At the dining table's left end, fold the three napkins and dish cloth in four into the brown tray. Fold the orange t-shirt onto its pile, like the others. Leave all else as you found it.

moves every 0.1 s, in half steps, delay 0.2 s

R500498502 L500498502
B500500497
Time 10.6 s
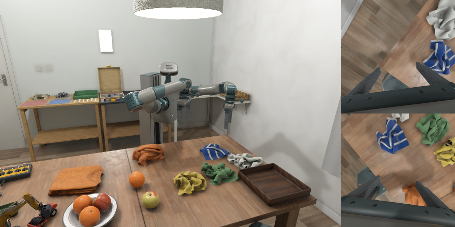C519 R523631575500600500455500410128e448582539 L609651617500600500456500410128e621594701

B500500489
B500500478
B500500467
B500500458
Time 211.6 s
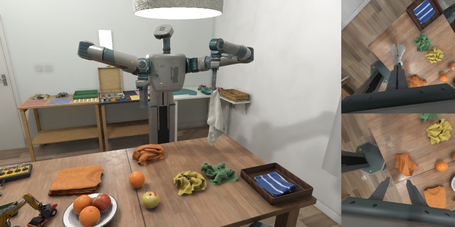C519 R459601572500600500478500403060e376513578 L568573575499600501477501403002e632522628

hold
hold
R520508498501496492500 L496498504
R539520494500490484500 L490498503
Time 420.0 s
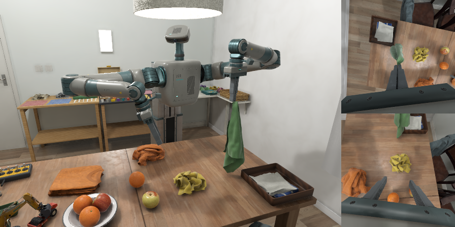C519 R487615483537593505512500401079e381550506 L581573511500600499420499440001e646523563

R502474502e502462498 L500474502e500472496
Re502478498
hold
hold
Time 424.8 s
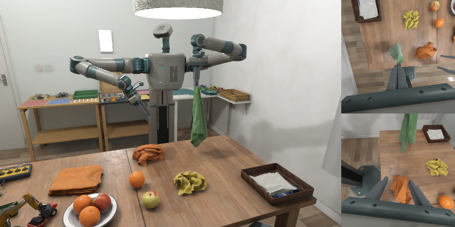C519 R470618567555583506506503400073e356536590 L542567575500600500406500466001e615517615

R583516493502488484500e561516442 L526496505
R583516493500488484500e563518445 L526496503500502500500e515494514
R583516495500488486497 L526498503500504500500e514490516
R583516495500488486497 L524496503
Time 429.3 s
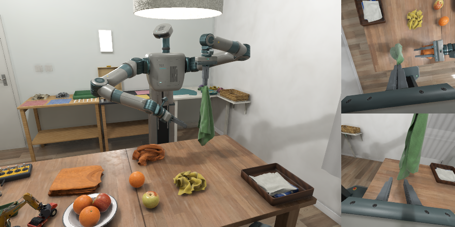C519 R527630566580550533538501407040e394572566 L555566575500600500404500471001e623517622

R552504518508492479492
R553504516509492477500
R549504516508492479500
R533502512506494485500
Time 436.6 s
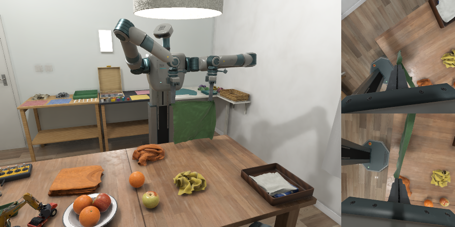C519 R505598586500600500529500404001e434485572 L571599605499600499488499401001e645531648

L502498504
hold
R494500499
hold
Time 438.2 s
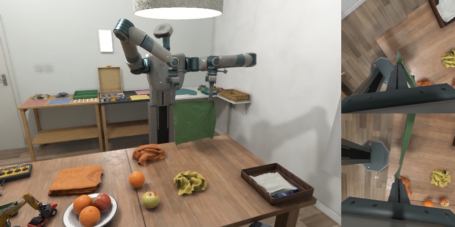C519 R505598586500600500529500404001e434485572 L571599606498600499488499401001e646531648

hold
hold
hold
hold
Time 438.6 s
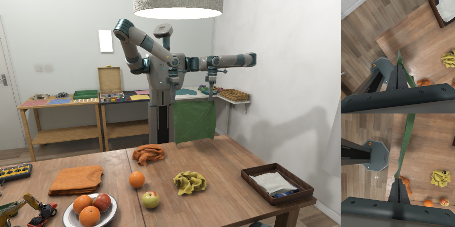C519 R505598586500600500529500404001e434485572 L571599606498600499488499401001e646531648

hold
hold
hold
hold
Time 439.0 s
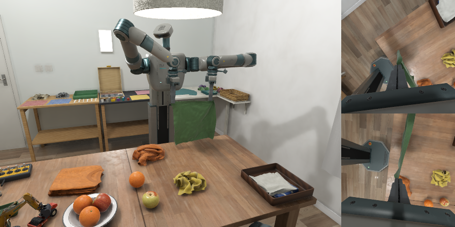C519 R505598586500600500529500404001e434485572 L571599606498600499488499401001e646531648

hold
hold
hold
hold
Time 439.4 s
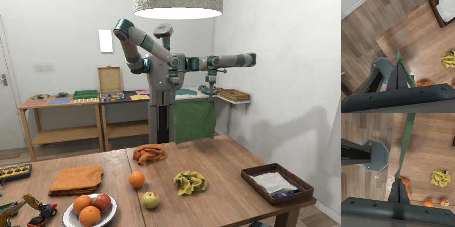C519 R505598586500600500529500404001e434485572 L571599606498600499488499401001e646531648

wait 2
R492504517502500500500 L494498519504500498500
R488508535506500503500 L488500537508500499500
R486510549510500503500 L484500551512500499500
R486510553512500503500 L484502553512500499500
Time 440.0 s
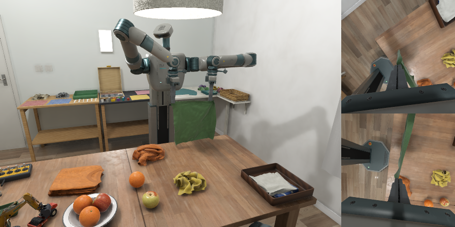C519 R504598587500600501529501404001e434486572 L570599607498600500488500401001e646531648

R486512553512500503500 L482502552514502500500
R484512553512500503500e511510493 L482504552514502502500
R484512553512500503500 L482504552514500502500
R482512552512500503500 L484506555512500501500
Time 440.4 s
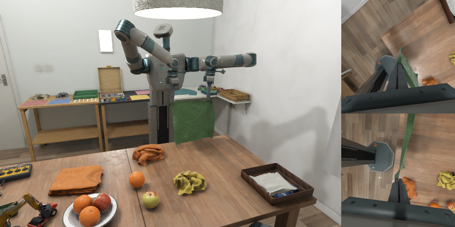C519 R503600596498600507529508405001e436487571 L568599616498600507488507401001e645532647

R482512556514500504500 L482506556514500502500
R479510558516500504500 L481506560516500504500
R479510560517500506500e506522487 L479506560520500504500
R479510560519500506500e504526484 L479508560519500506500
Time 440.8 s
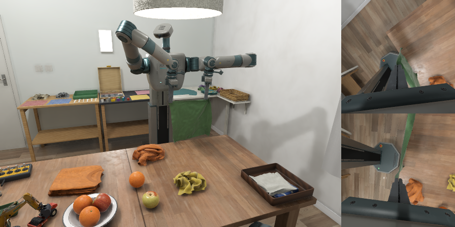C519 R500602605495599514529515405001e437489569 L565601625496599515487514402001e645533647

R482510550519500506500e504532482 L482510550519500506500
R486512539519500506500e500538480 L488512539517500506500
R489522525514500504500 L491522525514500504500
R495534511 L494534513
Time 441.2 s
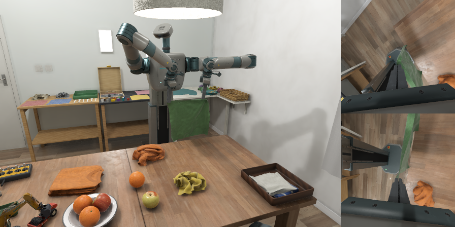C519 R497604615492596525528526408001e438493567 L562603635493596526487525404001e646535647

R495548506504500500500 L497548506506500501500
R498560502 L500558504e500534496
R498566502504500500500 L500564502
R498566502 L500564502502500500500
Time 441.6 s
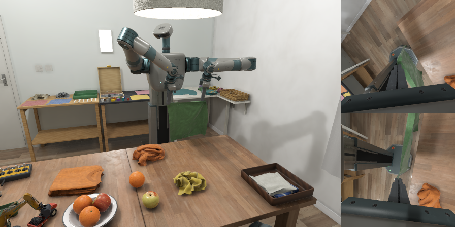C519 R497612617491595531528532409001e441500564 L561611637491594532486530406001e646541646

R498558502502500500500e522544484 L500558500502500500500
R496546500e519532490 L498546500
R499532494498500500500 L501532494498500498500
R502520486494500499500 L504520486494500497500
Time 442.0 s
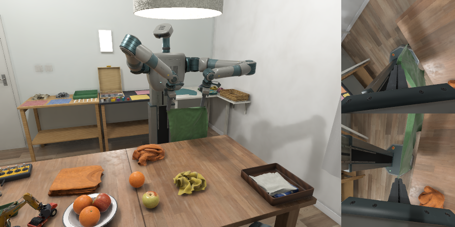C519 R497623617491594532527534410001e445508561 L562621637491594533486532406001e645547646

R505512472490500497500 L507512473490500497500
R508508463488500497500 L510508463488500497500
R511508453488500497500 L513506453489500495500
R514508445488500497500e498498502 L516506445489500495500
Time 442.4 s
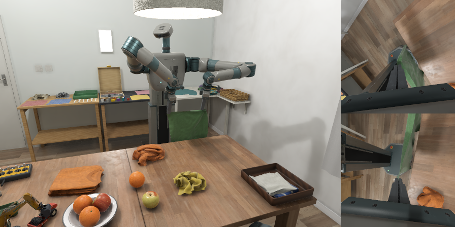C519 R498626613492596528528529408001e446508561 L563625633492595529487527405001e645549646

R517508442488500497500 L519508442489500495500
R515508441488500497500e492512497 L519510440488500497500
R517512440486500496500e481526488 L519512440487500494500
R517516438484500496500e487528488 L519516438485500494500
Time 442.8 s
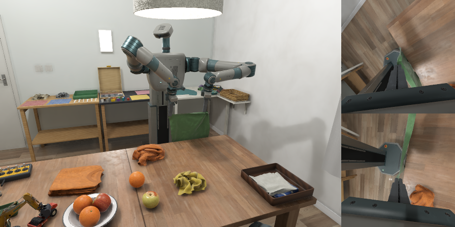C519 R501628604493597522528523407001e445508561 L566626624494597523487522403001e645549645

R518522432483500494500e499522494 L520520432485500494500
R520526428483500494500e491532489 L520526428483500494500
R520528426483500494500e487544487 L523528424483500494500
R521530424482502496500e491544487 L523530422483502494500
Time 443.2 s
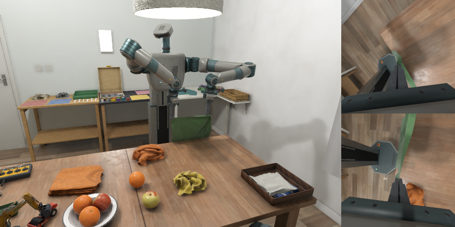C519 R504631592496599514529514405001e444513559 L569629612496599515488514402001e644549643

R521530424483502494500e501532492 L523530424483500494500
R520530428483500494500e501538492 L522530428485500494500
R520528432e493552489 L522530432489500495500
R517528438e489558487 L519530436
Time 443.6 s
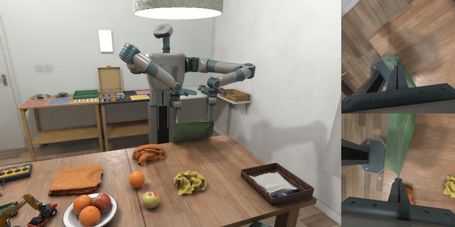C519 R508636579499600504529504404001e442519557 L573635598499600505488505401001e643552641

R517528440e497548490 L519530440
R515530441e509536495 L519530442
R517530442e513536495 L518530444
R516530443e512532497 L518530444
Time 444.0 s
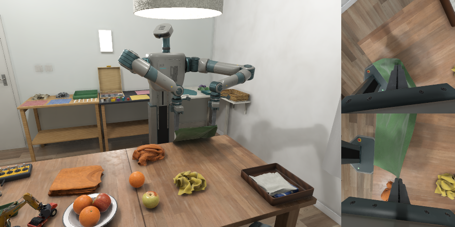C519 R511642567500600501529501404001e442527556 L577640587501600501487502401001e640554638

R516528445498500500500e512534497 L518528446
R514532447 L516532447
R514530447 L516530447e479514473
R514532449 L516532449e475516471
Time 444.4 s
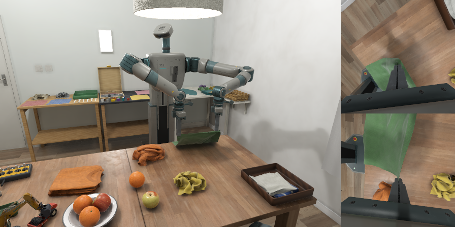C519 R515648556500600500529500404001e443533555 L580647575501600501487501401001e637557634

R514532451 L516534451e475514471
R513534453 L515534453
R513534455 L513536455
R511536457 L515536457
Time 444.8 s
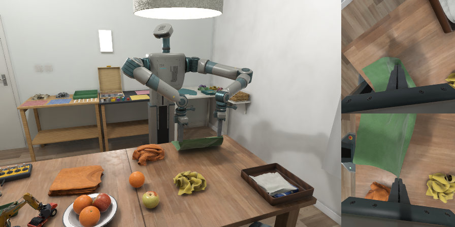C519 R518654547500600500529500404001e446539555 L583653566500600501487501401001e633560629

R511538459 L513538457
R511540459 L513540459
R511540459 L512542461
R510542461 L512542463
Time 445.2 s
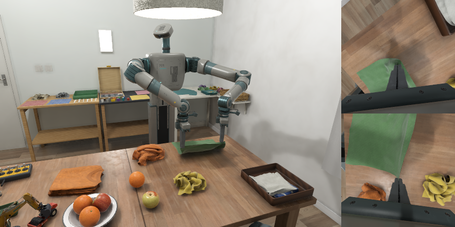C519 R520660540500600500529500404001e450546555 L585659559500600501487501401001e629564625

R510540465 L512540463
R508538467e527540509 L512540465
R508534469 L510536467
R508530469 L509532471
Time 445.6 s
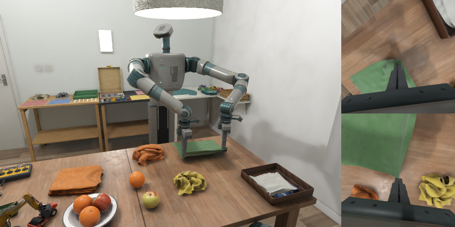C519 R522667533500600500529500404001e453554556 L587666552500600501487501401001e624569622

R507528473 L509530475
R505524474 L509526477
R504522478 L508522479
R502520480 L506520481
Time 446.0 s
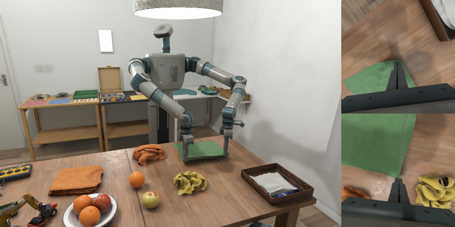C519 R524673527500600500529500404001e457560557 L589673546500600501487501401001e620572619

R502518480 L506518483
R502516484 L506516485
R501508490 L505510489
hold
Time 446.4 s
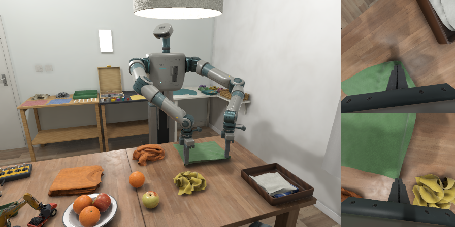C519 R524676524500600500529500404001e460564559 L590676543500600501487501401001e616575616

hold
hold
R495492509 L499492510498504500500
R494486517 L496486518498506500500e511488505
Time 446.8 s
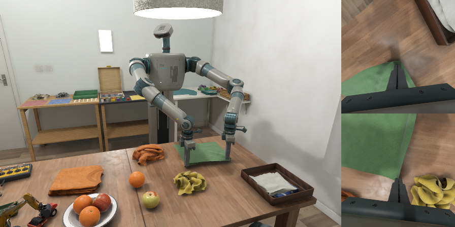C519 R525677523500600500529500404001e461565559 L591677542501600501487501401001e615576616

R493480523 L495482524498510500500
R493476529 L495478526498510500500
R492474531 L495476528500510500500
R492472533 L495474528500510500500
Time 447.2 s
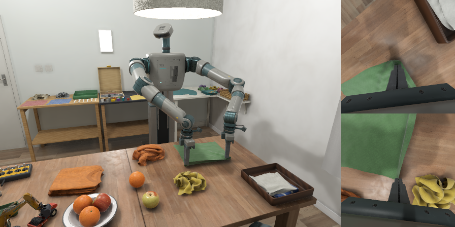C519 R524675525500600500529500404001e458562558 L590675544500600500483500401001e619573618

R492468535498502500500e489466493 L494472532498508498500
R492464537496502500500e491454493 L492468533496504498500
R491460541494500499500e489454493 L492464535494502497500
R489456543492500499500 L492460537494500497500
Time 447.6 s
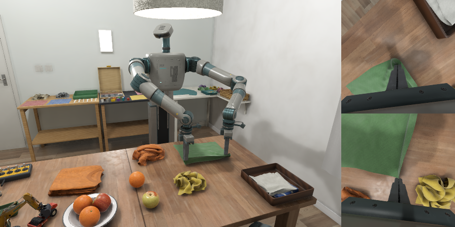C519 R524670531501600498529498404001e455555556 L589670549501600498478499403001e624570622

R489454545492500499500e477468493 L492460539494500497500
R491454545492500497500e468478494 L492458539494500497500e529476527
R491458545494500497500 L490462539494500497500e526472523
R491460543492500497500 L490464539494500497500e524474523
